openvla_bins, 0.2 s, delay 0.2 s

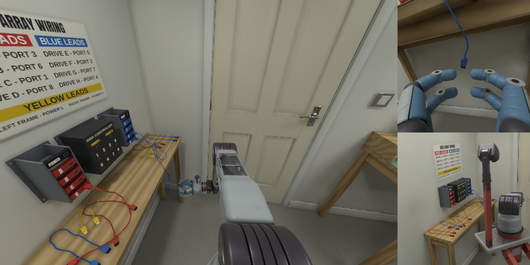R -132 358 910, -100 3 -6, -7 -38 92, 22, tips 19 -19 131, 18 19 130, -18 20 131, -18 -19 131. Base. Camera 1414, 0 -86 -51

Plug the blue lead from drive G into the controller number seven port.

124 126 126 122 131 136 44 128 128 128 128 128 128 128 128 128 128 128 128 128 128 128
